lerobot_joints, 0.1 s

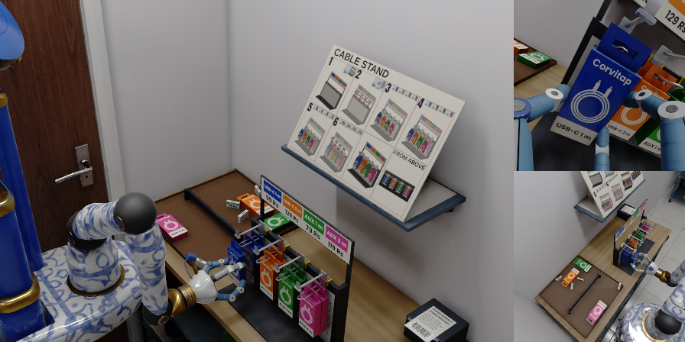R joints 87 47 7 140 99 87 -98, 359 -267 120, 100 -1 1, -1 -100 1, 63, tips 0 -47 146, 29 21 145, -28 21 145. Torso joints 477. Base. Camera -404 -1342 1290, 51 67 -54, 79 -61 0
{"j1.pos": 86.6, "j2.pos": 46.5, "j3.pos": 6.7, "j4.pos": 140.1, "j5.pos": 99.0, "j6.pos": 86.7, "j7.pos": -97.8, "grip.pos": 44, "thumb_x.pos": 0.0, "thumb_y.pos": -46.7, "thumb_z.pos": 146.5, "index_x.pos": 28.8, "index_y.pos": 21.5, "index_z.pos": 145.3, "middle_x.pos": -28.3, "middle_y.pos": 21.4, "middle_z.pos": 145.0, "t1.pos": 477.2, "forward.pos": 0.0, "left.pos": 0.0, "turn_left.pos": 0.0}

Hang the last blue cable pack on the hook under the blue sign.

{"j1.pos": 85.5, "j2.pos": 46.8, "j3.pos": 7.7, "j4.pos": 139.7, "j5.pos": 100.9, "j6.pos": 86.1, "j7.pos": -97.9, "grip.pos": 34, "thumb_x.pos": 0.0, "thumb_y.pos": -31.8, "thumb_z.pos": 144.5, "index_x.pos": 24.5, "index_y.pos": 12.6, "index_z.pos": 143.9, "middle_x.pos": -22.7, "middle_y.pos": 13.0, "middle_z.pos": 143.0, "t1.pos": 477.2, "forward.pos": 0.0, "left.pos": 0.0, "turn_left.pos": 0.0}
